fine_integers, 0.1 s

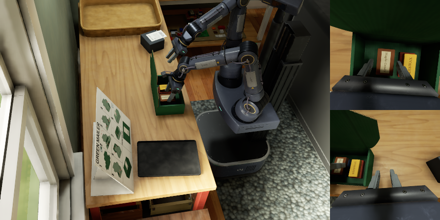R 470 -156 869, 57 4 -82, 9 -100 1, 28. L 513 64 806, 31 -1 -95, -4 -100 0, 67. Base. Camera 858 1285 2152, -17 -63 -76, -98 19 6
46956,-15568,86936,-29780,-1340,-9346,2835,51313,6442,80592,30944,-602,4916,6651,0,0,0

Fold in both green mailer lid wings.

48654,-16289,90002,-28591,-5376,-9100,2835,51276,6279,83497,30950,-690,4901,6651,1,-5,0
